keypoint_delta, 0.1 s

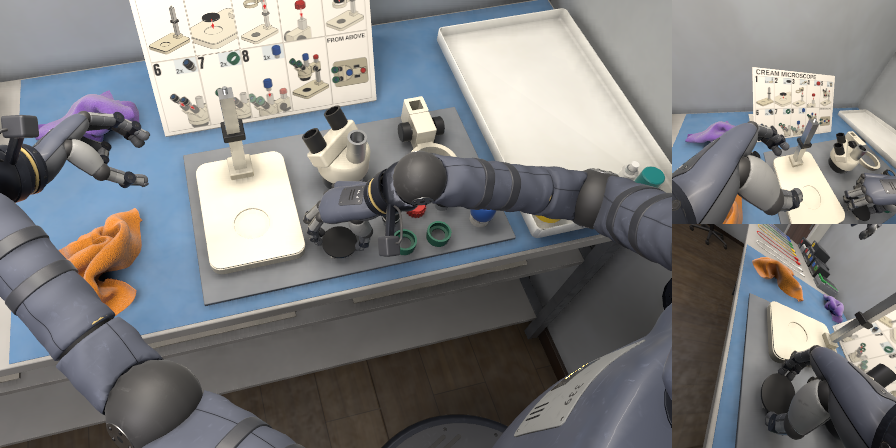R 22 835 473, 0 100 0, -97 0 25, 53, tips 15 12 124, 24 80 125, 7 80 125, -10 40 62, -21 40 56. L -255 624 477, 73 67 15, 20 0 -98, 56, tips 15 -12 124, 24 -82 125, 7 -82 125, -10 -40 66, -21 -39 59. Base. Camera 1671, 2 86 52, 100 -2 0

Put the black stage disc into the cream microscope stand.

R484482503487500505515500497t501510499i500495500m500494499r500500497l500500498 L500500500500500495499500504t500500500i500500500m500500500r500500500l500500500 B500500500
